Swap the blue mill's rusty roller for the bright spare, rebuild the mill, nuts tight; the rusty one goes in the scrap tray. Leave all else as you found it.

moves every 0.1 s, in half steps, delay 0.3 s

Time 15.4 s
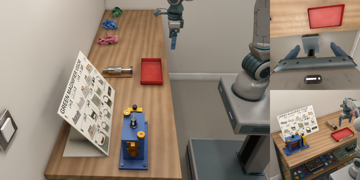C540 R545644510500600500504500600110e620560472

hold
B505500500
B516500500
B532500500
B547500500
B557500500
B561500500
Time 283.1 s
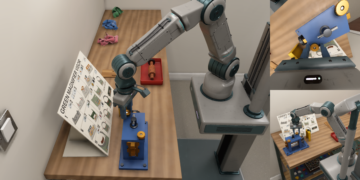C540 R489670409501600500454500411037e560573444

hold
R500498500500526500500
R500498500500556500500
R500498500500588500500e513500480
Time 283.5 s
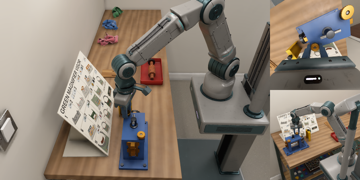C540 R489670409501600500467501406029e560573444

R500498500500606500500
R502498499500618500500
R501498497500622500500
R501498497500622500500e515506471
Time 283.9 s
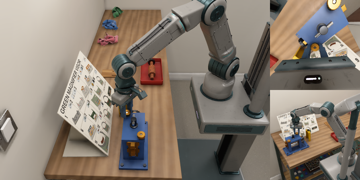C540 R489670409501600500431501428029e561573443

R501498497500620500500
R499498498500620500500
R499500498500622500500
R499500498500622500500e514510467
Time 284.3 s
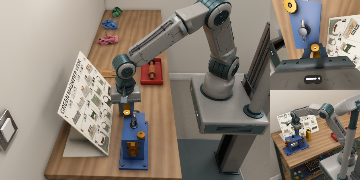C540 R489670409500600500400500503029e563573438

R499500498500622500500
R499500498500620500500
R499500498499622498500
R499500498499622498500e514518463
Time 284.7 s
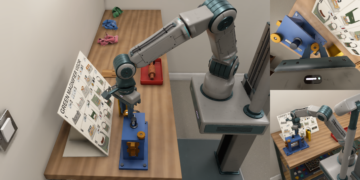C540 R489670409500600500427500569029e566575432

R499500498499622498500
R499500498500620500500
R499500498500620500500
R499500498500622500500e512524459
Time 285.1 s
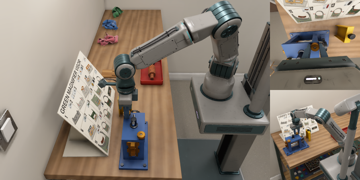C540 R489670409500600500513500599029e569577426

R499500498499620498500
R499500498500604500500
R500500500500582500500
R500500500500564500500e505520475
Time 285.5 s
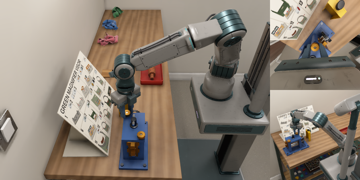C540 R489670409500600500581500558030e571581419

R498500501500552500500
R500500500500532500500
hold
hold
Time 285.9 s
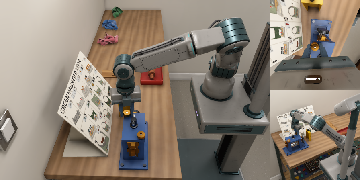C540 R489670409500600500600500510030e573585413

hold
R501500502500502500500
R501500502500506500500
R501502502500530500500
R501502502500554500500
R501502502500546500500
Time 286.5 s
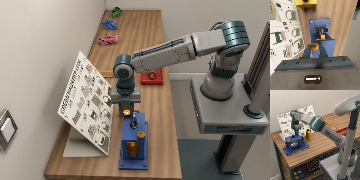C540 R489670409500600500600500500029e573587411

hold
hold
hold
R500500500501504497510
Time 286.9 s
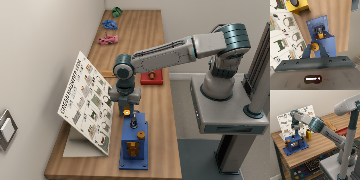C540 R489670409500600500598500479029e574588410

hold
R500500500500504500500
hold
R503486501
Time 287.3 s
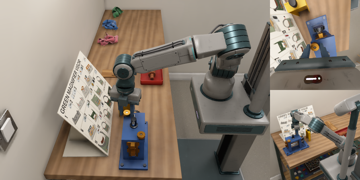C540 R489670409500600500597500475034e574588409

R500466500
R500444500
R498434501e509484511
R498442511500476500540e506480520
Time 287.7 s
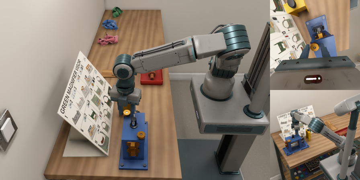C540 R489669409500600500596500473039e574588410

R497466528500436500540e497470535
R495488541500402500531e492464550
R495498544500392500500e489464553
R496504538500392500500e488470548
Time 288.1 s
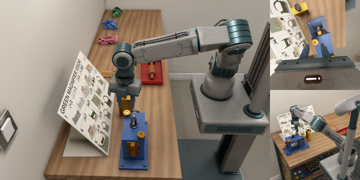C540 R489658409500600500598500478053e575585412

R497508535500392500500
R497510535500392500500
R497512535500392500500
R497512533500392500500
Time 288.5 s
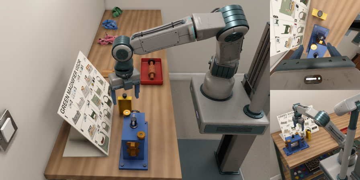C540 R488656417500600500589500546084e573578422

R496512534501392502500e489484538
R496512534501392502500e489488535
R497512533500392500500e489488535
R497514533500392500500e488490536
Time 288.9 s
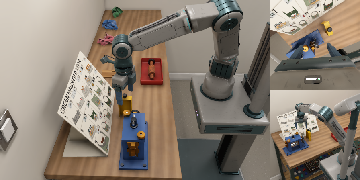C540 R487659424501600500534500594084e571573432

R497514535500392500500e487490535
R496516534500392500500e486492533
R497516533500392500500e487494532
R497516533500396500500
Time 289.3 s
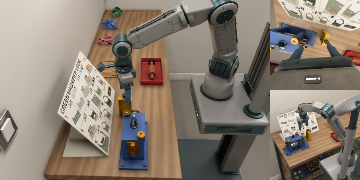C540 R487661431500600500461500592084e568571439

R497514533500404500500
R496514531500424500500
R497514528500452500500
R497510521500476500500
